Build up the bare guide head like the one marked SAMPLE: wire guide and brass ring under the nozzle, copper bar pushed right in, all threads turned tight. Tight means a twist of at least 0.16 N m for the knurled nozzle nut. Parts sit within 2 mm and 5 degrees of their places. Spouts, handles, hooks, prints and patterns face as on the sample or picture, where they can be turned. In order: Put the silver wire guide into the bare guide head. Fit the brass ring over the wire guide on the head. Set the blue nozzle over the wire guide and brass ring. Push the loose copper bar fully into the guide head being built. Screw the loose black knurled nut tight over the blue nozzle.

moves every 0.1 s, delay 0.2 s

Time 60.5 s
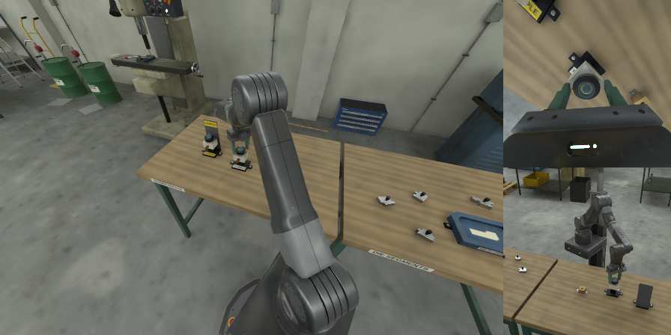C544 R486642429500600500580500560064e504539349

R500499499500447500500
R501500499500447500500
R501500499500446500500
R500499499500446500500
R500499499500446500500
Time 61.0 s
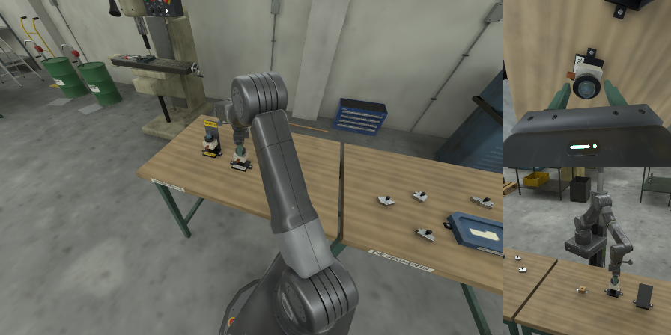C544 R486642429500600500482500598064e504540349

R500499499500446500500
R501499499500446500500
R501499499500446501500
R500499498500446501500
R500499499501450500500
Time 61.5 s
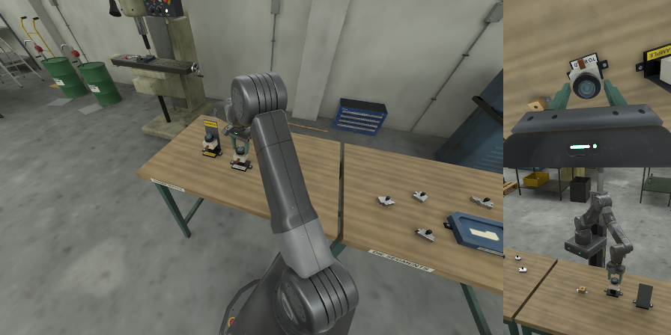C544 R486642429500600500407500537064e504540349

R500499499501469500500
R500499499500489500500
hold
hold
R501499499500500500460
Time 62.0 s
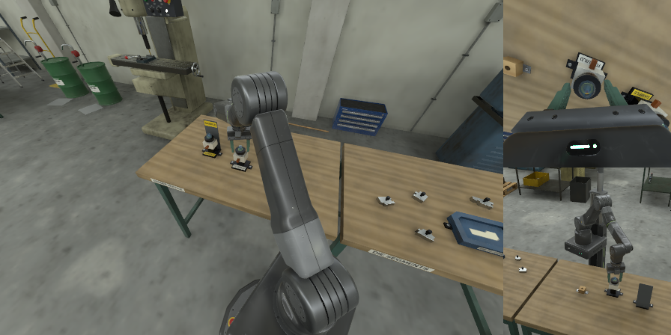C544 R486642429500600500400500490064e504539349

R501499499500500500460
R501499499500500500460
hold
R501499499500500500490
R501499499500500500490
R501499499500504500490
R501499499500523500500
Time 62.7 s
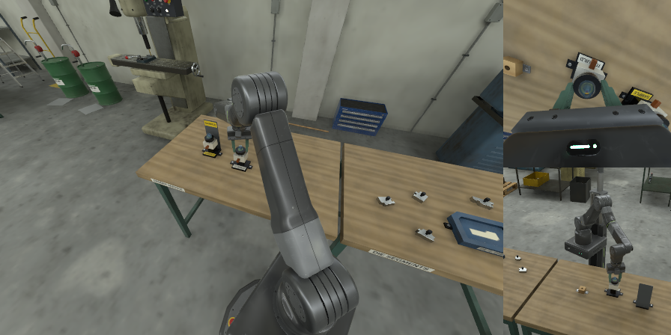C544 R486642429500600500400500490051e504540349

R501499499500543500500
R501499499500552500500
R500499499500553500500
R500499499500553500500
R500499499500554500500
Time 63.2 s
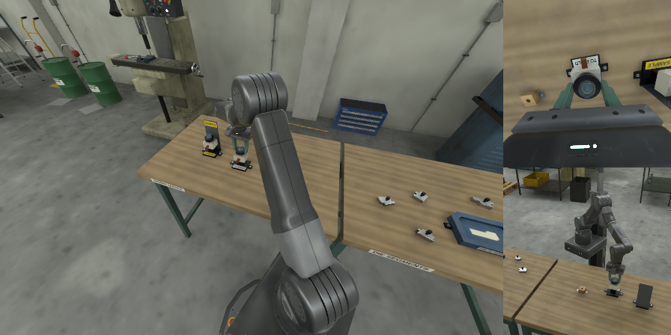C544 R486642429500600500419500559051e504539349

R500499499500554500500
R500499499500554500500
R500499499500554500500
R500499499500554500500
R500499500500554500500
